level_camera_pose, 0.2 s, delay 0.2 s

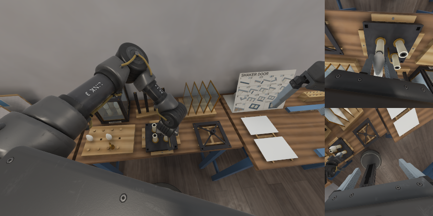R 392 266 215, 0 100 0, 97 0 -25, 110. L 27 642 321, 2 94 33, -100 -1 9, 30. Base. Head 14 52. Camera 772, 0 79 62, 100 0 0
R598567304500600500597500475110 L507660330502594533400499509030 B500500500 E500500

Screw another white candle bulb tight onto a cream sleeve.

L507661331512594531408499539045
